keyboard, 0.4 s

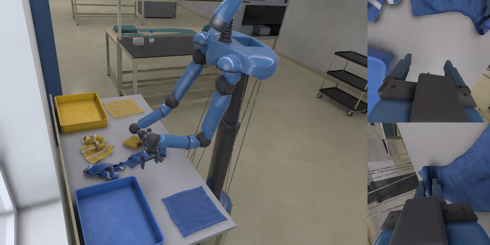R -43 1187 1489, 82 53 -21, -55 83 -3, 20. L -90 1118 1250, -6 98 20, 81 -7 58, 86. Base. Camera 2045, 6 54 84, 99 -11 0

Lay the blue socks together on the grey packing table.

R> a16 r9 s1 j4
